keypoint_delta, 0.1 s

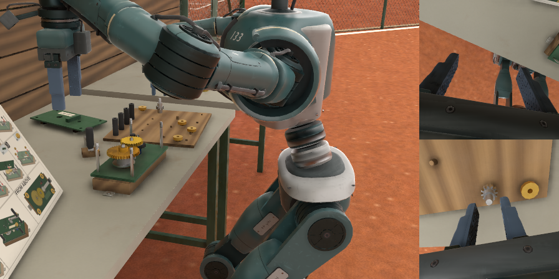R -171 470 1723, 1 100 0, -99 1 11, 31. L -247 242 848, 0 100 0, 6 0 100, 80. Base. Camera 559, 1 35 94, 100 -2 0

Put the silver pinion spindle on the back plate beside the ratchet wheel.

R499506499 L500500500 B500500500
